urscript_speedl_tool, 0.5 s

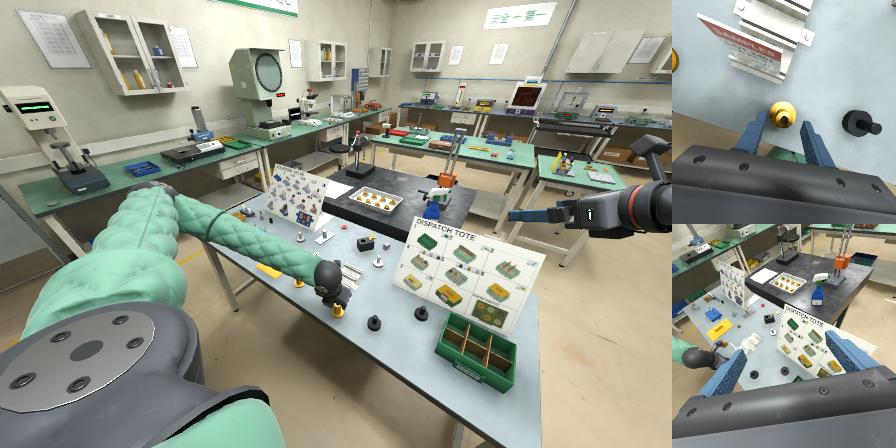R 403 232 376, -19 54 82, 97 -4 25, 110. L 1 692 494, 13 96 26, 89 0 -46, 48. Base. Camera 758, 0 57 82, 100 0 0

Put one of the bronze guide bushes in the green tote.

speedl(in_tool([0.000, -0.001, -0.001, 0.00, 0.00, 0.00]), a=5) # right
rq_move(0) # right
speedl(in_tool([-0.001, -0.001, 0.027, 0.00, 0.00, 0.00]), a=5) # left
rq_move(143) # left
set_base([0.000, 0.000, 0.000])
